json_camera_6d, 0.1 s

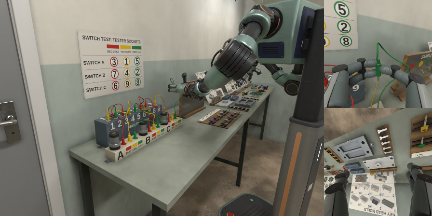R 627 -199 1421, -11 74 66, -78 35 -52, 126, tips 0 -75 146, 12 74 147, -12 74 147. L 68 -124 1084, -46 -19 87, 89 -15 44, 4, tips 0 11 129, 12 -10 130, -12 -9 130. Base. Camera 420, 1 -96 -28
{"right": {"position": [0.627, -0.199, 1.421], "rotation": [0.611, 0.578, -0.541, -0.784, 0.345, -0.516], "gripper": 0.126, "thumb": [0.000, -0.075, 0.146], "index": [0.012, 0.074, 0.147], "middle": [-0.012, 0.074, 0.147]}, "left": {"position": [0.068, -0.124, 1.084], "rotation": [-0.050, -0.969, -0.241, 0.887, -0.154, 0.436], "gripper": 0.004, "thumb": [0.000, 0.011, 0.129], "index": [0.012, -0.010, 0.130], "middle": [-0.012, -0.009, 0.130]}, "base": [0.000, 0.000, 0.000]}

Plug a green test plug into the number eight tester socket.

{"right": {"position": [0.627, -0.199, 1.421], "rotation": [0.611, 0.578, -0.541, -0.784, 0.345, -0.516], "gripper": 0.126, "thumb": [0.000, -0.075, 0.146], "index": [0.012, 0.074, 0.147], "middle": [-0.012, 0.074, 0.147]}, "left": {"position": [0.011, -0.122, 1.063], "rotation": [-0.008, -0.969, -0.248, 0.728, -0.175, 0.662], "gripper": 0.000, "thumb": [0.000, -0.002, 0.120], "index": [0.012, 0.002, 0.123], "middle": [-0.012, 0.002, 0.123]}, "base": [0.000, 0.000, 0.000]}
